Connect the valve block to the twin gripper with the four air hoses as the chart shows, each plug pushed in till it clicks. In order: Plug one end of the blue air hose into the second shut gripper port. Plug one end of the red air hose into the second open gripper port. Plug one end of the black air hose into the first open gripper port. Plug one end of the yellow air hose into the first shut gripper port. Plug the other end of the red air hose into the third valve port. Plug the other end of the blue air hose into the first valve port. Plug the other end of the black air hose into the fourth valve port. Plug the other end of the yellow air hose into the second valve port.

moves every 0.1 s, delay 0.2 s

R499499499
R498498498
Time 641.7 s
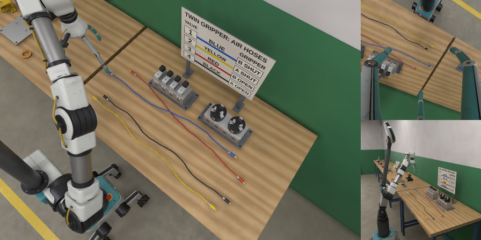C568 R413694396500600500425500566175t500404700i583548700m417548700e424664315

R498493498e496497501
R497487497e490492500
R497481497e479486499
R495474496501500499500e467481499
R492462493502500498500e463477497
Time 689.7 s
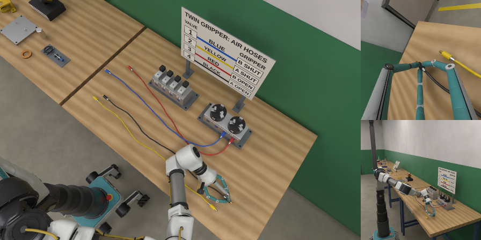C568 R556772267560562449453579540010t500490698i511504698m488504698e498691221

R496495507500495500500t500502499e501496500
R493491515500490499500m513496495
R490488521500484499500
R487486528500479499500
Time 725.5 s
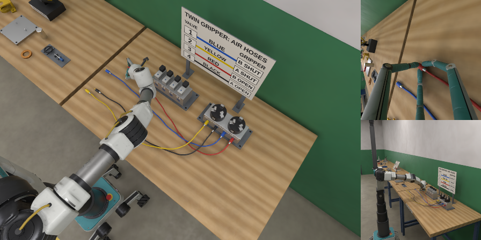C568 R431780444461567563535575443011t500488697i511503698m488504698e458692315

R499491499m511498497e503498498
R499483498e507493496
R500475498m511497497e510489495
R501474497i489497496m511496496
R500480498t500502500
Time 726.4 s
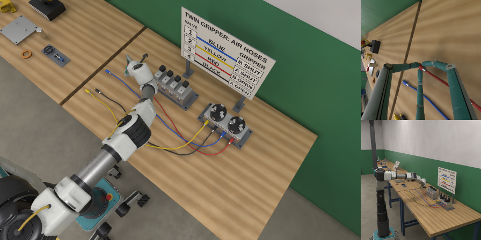C568 R431772443461567563535575443011t500489698i511503698m488504698e462686314

Rm512497496
hold
hold
R501497496500502500500
R504493490500505500500
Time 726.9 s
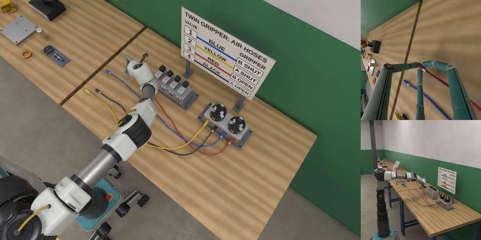C568 R431772443460567563535575443010t500489698i511504698m488504698e463686314

R509486480501510500500i488498496
R514480471501515499500
R518477462501520499500
R520477457501523500500
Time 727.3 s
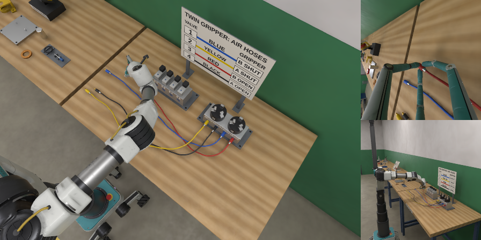C568 R434769439466566567530575441010t500489697i511504698m488504698e469680309

R522482453501524500500
R523487451501525500500
R524491451501525500500m513498496e521473471
R524494451501525500500e520484471
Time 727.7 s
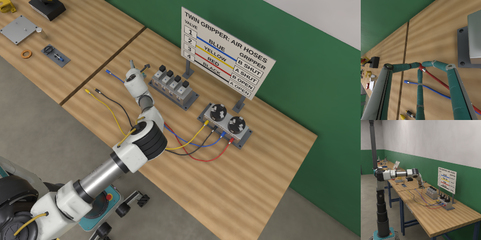C568 R442763426484565574514576436010t500489697i510504698m488504698e479667299

R524497451500525500500t500501500i488498496e522500468
R524498452500525500500e524512466
R524499452500525500500e523521465
R524499452500526499500e521528465
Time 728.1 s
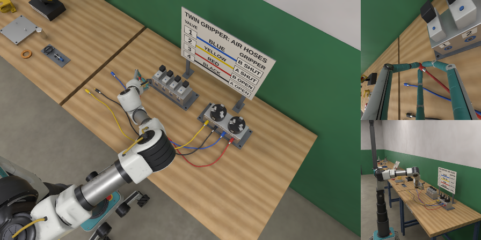C568 R452762411504565576497576435010t500489698i510504698m488504698e486665290

R525499452501526499500e519535465
R525499452501526499500e516534467
R525498452501526499500
R525498453501525499500
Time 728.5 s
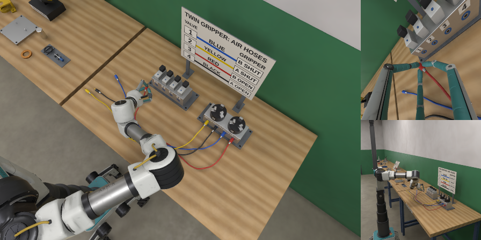C568 R461762396524564573479577439010t500489698i510505698m488504698e492674279

R524498457501524499500
R523500462501523499500
R521505474500520499500m514499495
R520511488500517499500
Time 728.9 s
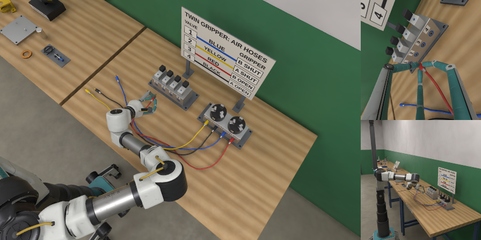C568 R471761382542563565465577447010t500490698i510505698m488504698e494678273

R519516503500513499500
R516519512500510500500m513499496
R513518515500507500500
R510514515500505500500
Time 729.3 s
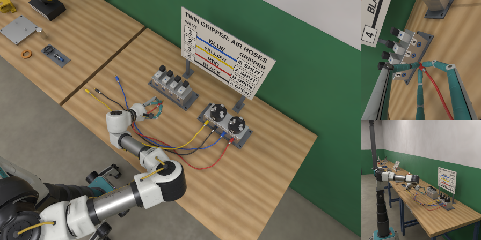C568 R478766380552563557457578454010t500490698i510505698m488505698e493683275

R507509512
R506504509m514499496
R503501506
R502499504
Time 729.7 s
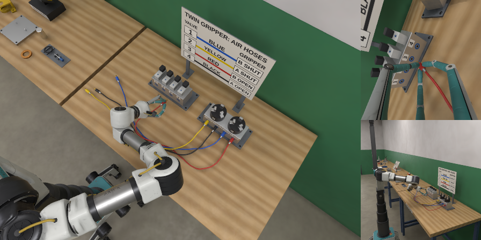C568 R481770384555563555455577456010t500490698i510505698m488505698e491685279

R500499502
hold
hold
Rt499500500
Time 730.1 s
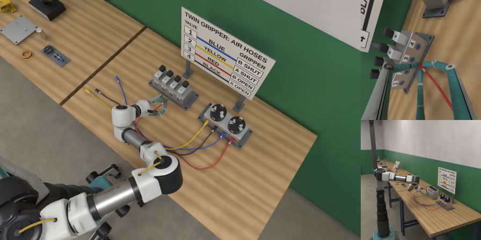C568 R482770385555563555455577456010t500490698i510505698m488505698e491685279

Rm514499495
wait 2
R500499501501499499500
R501499502501498499500m514500496
R503499504502496498500
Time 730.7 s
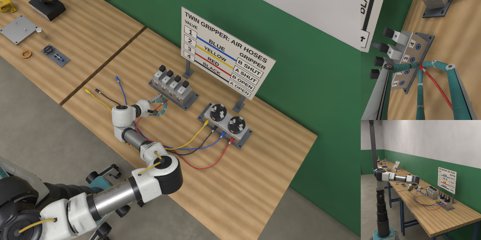C568 R482770385555563555455578456010t500490698i510505698m488505698e491685279

R503499505502495498500
R504500505502494498500t500503499i491496497m510496497
R504500505502493498500e504505489
R504499505502493498500t500502499i490496497e504508487
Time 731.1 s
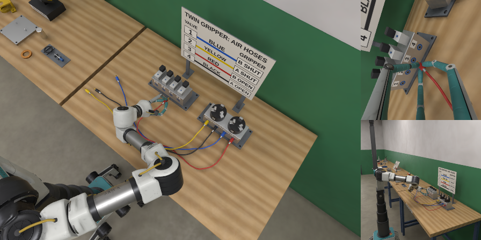C568 R483770386554561558458579455010t500490698i510505698m488506698e491686278

R505499505502494498500e504509487
R504499506501496499500m511498496e502508492
R505499508e501506495
R505498508e500503499
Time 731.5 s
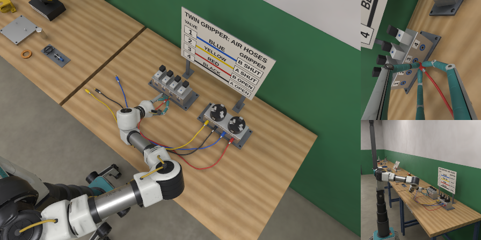C568 R485770388551559563463581454010t500490697i510504698m487504699e492688275

R505498508e500501500
R504497507e500499501
R505497508m512497496
Rm510495497
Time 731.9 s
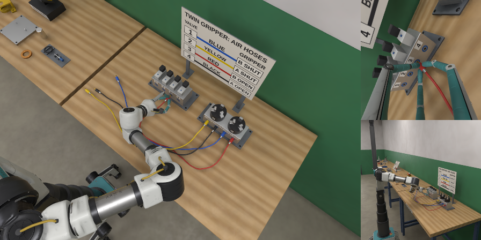C568 R486770390550559563463581454009t500491697i510505698m487506698e492689275

Rt500502500i490496497m510495497
Rt500504499m506497499
Rt500504499i494498498
Rt500496503i504504503m496503503
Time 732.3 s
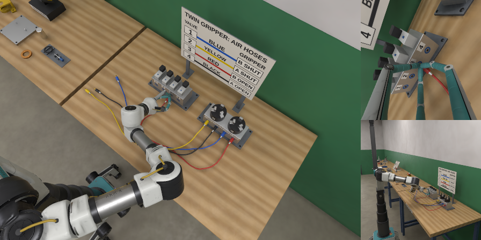C568 R487770392550559563463581454000t500492697i504501697m495502696e492688275

Rt500496502i502502502m497502502
Rt500502500i496498499m504498499
Rt500501501i502501501m499501501
R498498500t500500501
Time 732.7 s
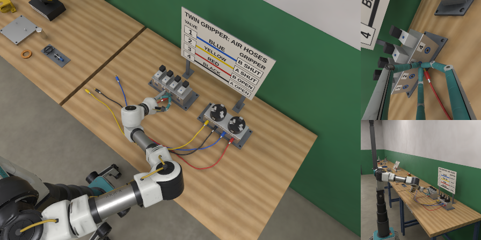C568 R487770392550559563463581454003t500490699i505503698m494503698e492688275

hold
Ri501501500
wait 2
R496497500500503500500t500495500i505503500m495503500
R493495500500506500500t500489500i509506500m490506500
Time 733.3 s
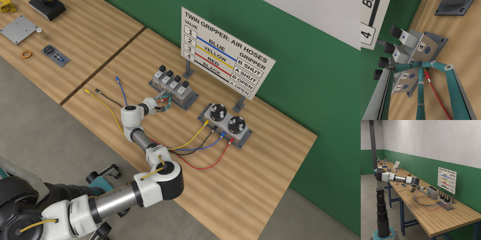C568 R487770392550559563463581454006t500490700i509505699m492504699e492688275

R486492500499513501500t500485500i513508500m487508500
R480491499499519502500t500488500i511506500m489507500
R476492498498523502500t500493500i507504500
R474497498498523502500
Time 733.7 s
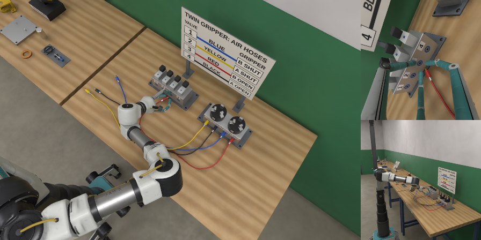C568 R485768392556560558458580458038t500474700i522513700m478513700e490689280

R477504497498518501500
R481509497499512500500
R488509497
hold
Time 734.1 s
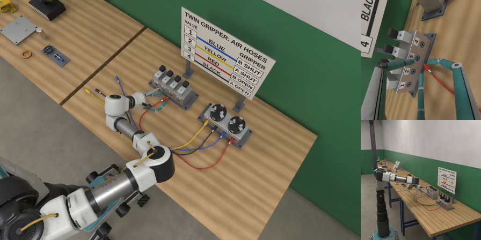C568 R479769390565562544448579466044t500472700i525514700m476514700e483693290

R497502499
hold
R498500500
hold
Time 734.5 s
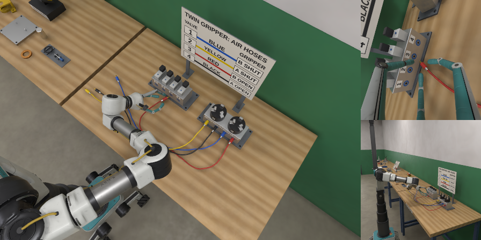C568 R478770390566562542448579467044t500472700i525514700m476514700e482694291

hold
R500502503t500505500i496497500m504497500
R502505506
R504511510500501500500t500501500i499499500m501499500
R506515513t500505498i493496498m507496498
R506518511t500503500i498499500m502499500
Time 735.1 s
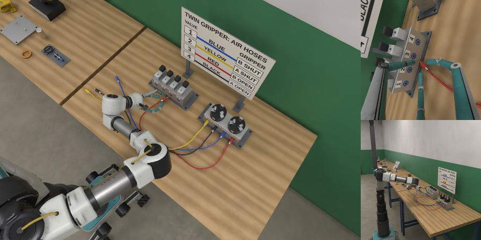C568 R478772391566562542448579467035t500476700i521512700m479512699e481695292

R505517508t500504500i496498500m503498500
R502515504t500498501i501501501m499501501
R501511502t500503499i494497499m506497499e497504502
R499506501t500502500i499499500m501499500
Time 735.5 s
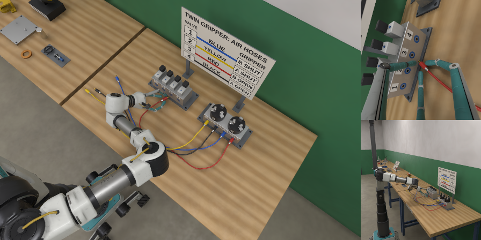C568 R480777394567562542447579468027t500480699i517510699m482510699e479698294

Rt500503499i497498499m503498499
Rt500506499i492496498m507496498
Rt500509498i489495497m511495497
Rt500498502i503503502m497503502
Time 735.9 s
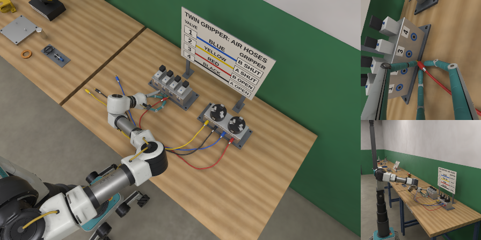C568 R480779394567562542447579468020t500482698i514507698m486507698e478699294

Rt500498501i499500501m500501501
Rt500503499i493497498m506497498
Rt500508497i489494496m511494496
Ri490495496
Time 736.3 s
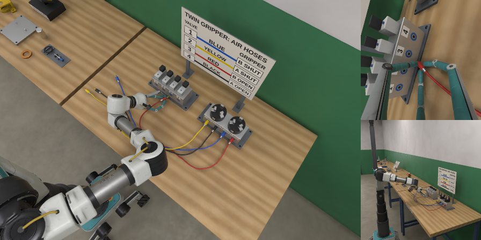C568 R480780394567562542447579468017t500484699i512506699m487507699e478699295

R498495499t500507498i489495496m511495497
R498489499
R497482499
R497475498i488495496m511496496
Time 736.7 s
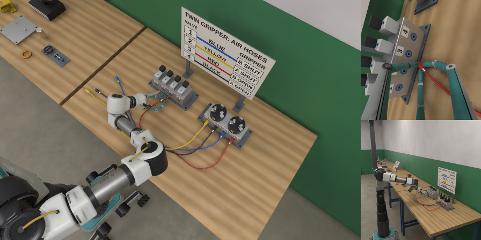C568 R480779394567562542447579468012t500487698i511505698m489505698e478698294

R496475498
R497480499t500504499
hold
hold
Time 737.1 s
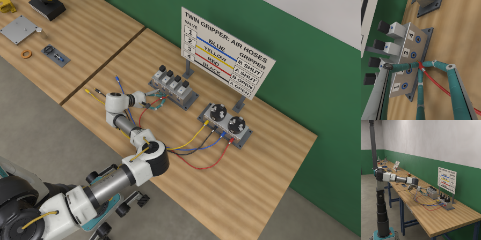C568 R480773394567562542447579468012t500488698i511505698m489505699e480695294

Rm512497496
Ri488496496
hold
hold
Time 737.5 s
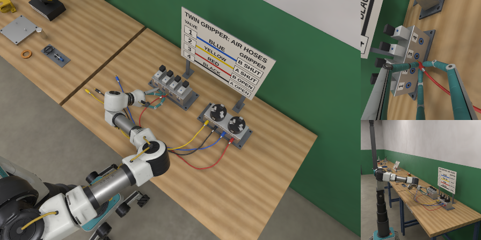C568 R480771394567562542447579468012t500488698i511505699m489506699e480694294

R498495497500498499500
R498491494500496499500
R499487487501491499500
R499485481501486499500
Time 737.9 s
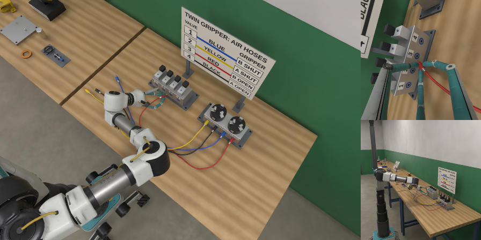C568 R479770393566561543448579467012t500488698i511506699m489506699e481694293

R499487475501481499500
R499490471501478499500i487496495m513497495
R499494472501478499500e527484450
R500497476501480499500
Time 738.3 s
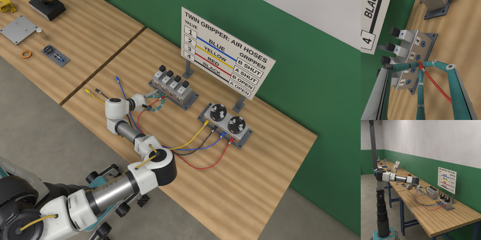C568 R479767388559560554456580459012t500488698i511506699m489506699e489689282

R503505488501485499500i488496496
R507512500501489499500t500503499
R509514508501493499500
R510513511
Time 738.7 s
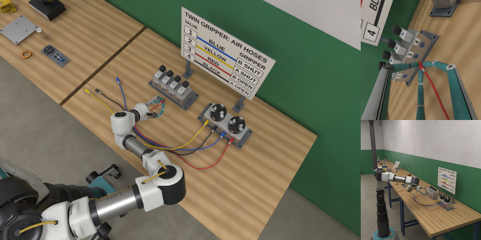C568 R479767383548559565464581453011t500488698i511506698m489506699e494687271

R507508510500497500500
R505503508i487496496
R503500506
R502499504m514498495
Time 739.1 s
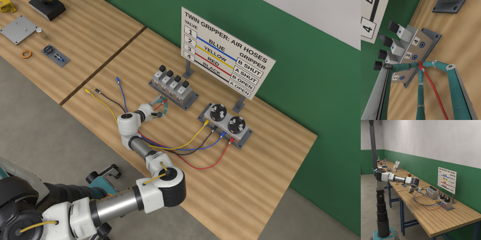C568 R482771386546559567467581452011t500488698i511506699m489506698e494688271

hold
Rt500502500
hold
hold
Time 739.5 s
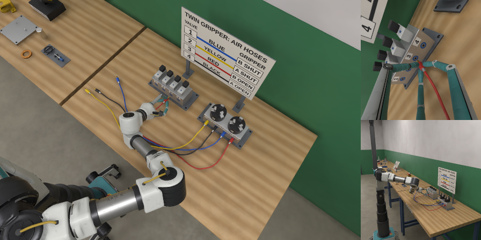C568 R483771388546559567467581452012t500488698i511506699m489506698e494688271

hold
hold
hold
Ri487496495
hold
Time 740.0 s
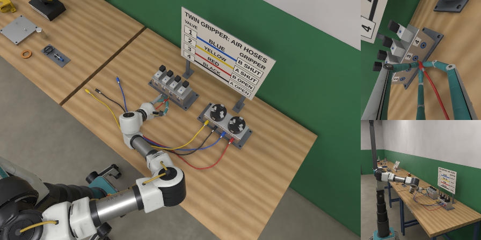C568 R483771387546559567467581452012t500488698i511506699m489506698e494688271

hold
hold
hold
hold
hold
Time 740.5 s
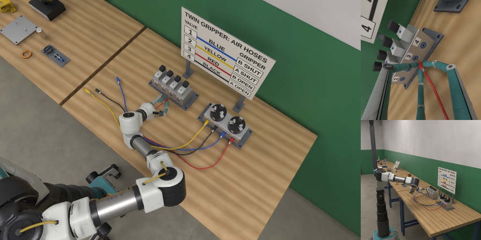C568 R483771387546559567467581452012t500488698i511506699m489506698e494688271

hold
hold
hold
Ri487497496
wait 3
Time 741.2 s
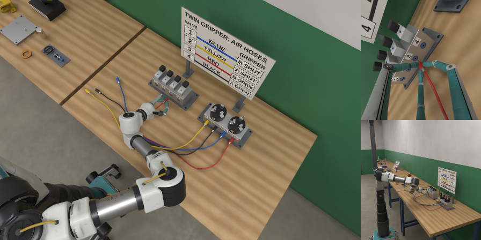C568 R483771387546559567467581452012t500488698i511506699m489506698e494688271

Ri487496495
hold
R499499500501500499500
R500499501502499498500t500501500
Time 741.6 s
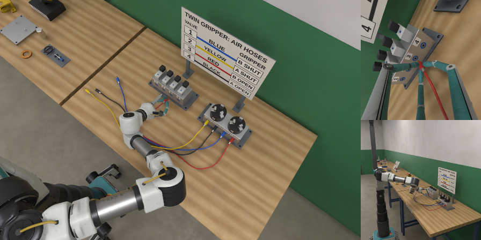C568 R483771387546559567467581452011t500488698i511506699m489506698e494688271

R501499501503498497500
R501499501504498496500
R502499502505498496500
R502500503505498496500
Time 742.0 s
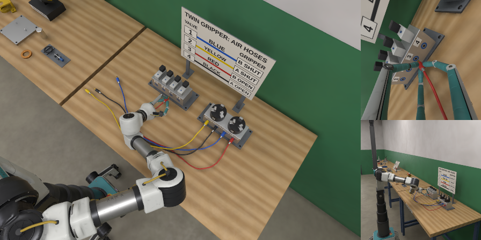C568 R484771388546556569469583453012t500488699i511506698m489506698e494689270

R503500504
R504499506
R504498507501499499500
R505497508
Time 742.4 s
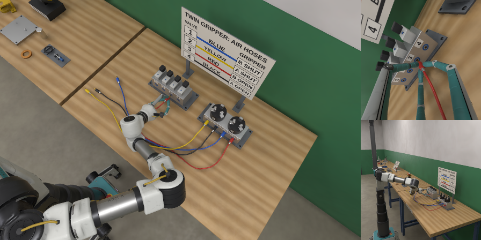C568 R485771389547551572473586456012t500488699i511506698m490506698e494692269

R504497507
R504497506m513498496
hold
Ri488496496
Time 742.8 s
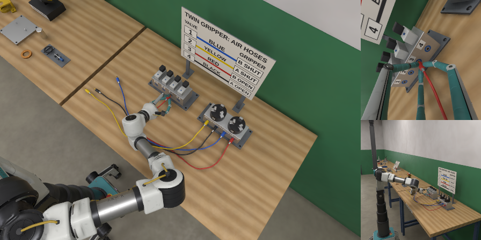C568 R486770391546551572473586457012t500488698i511507698m489507698e494691270

R501498503
hold
hold
R501498502i494498498m506498498
Ri500499500m500499500
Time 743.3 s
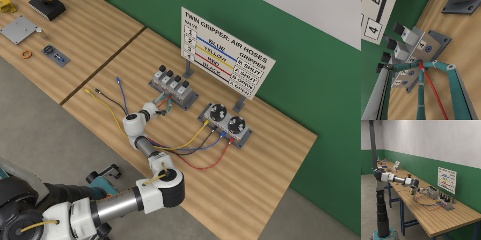C568 R486770392546551572473586456012t500488698i511508698m490507698e493691270

Rt500499500i501500500m499500500
Rt500498500i501500500m499501500
Rt500497500i502501500m499501500
Rt500497500m499501500
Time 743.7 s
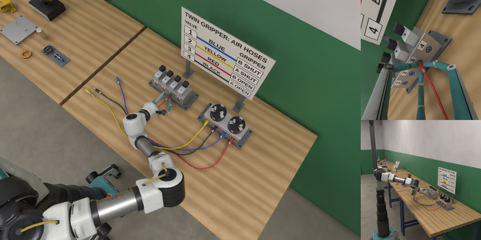C568 R487770392546551572473586457015t500488698i512508699m487508699e493691270

hold
hold
R497499498500501501500
R495499496499503502500
